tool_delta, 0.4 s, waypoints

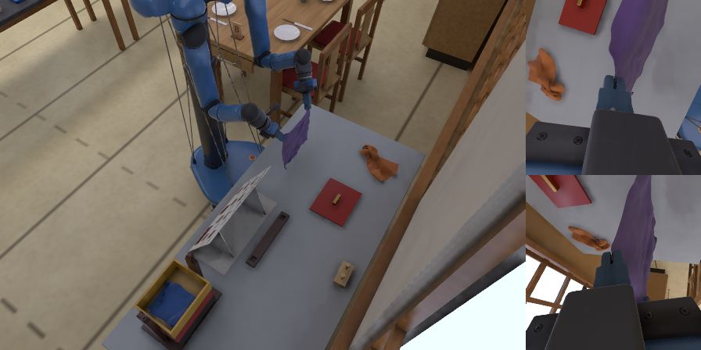R 81 1253 1086, 60 79 10, -63 40 67, 2. L 207 1254 1276, 14 79 -60, -86 40 32, 2. Base. Camera 1531, 0 82 58, 100 0 0

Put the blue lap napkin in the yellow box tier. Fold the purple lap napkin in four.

R504494504495493503498 L497494504495507496498
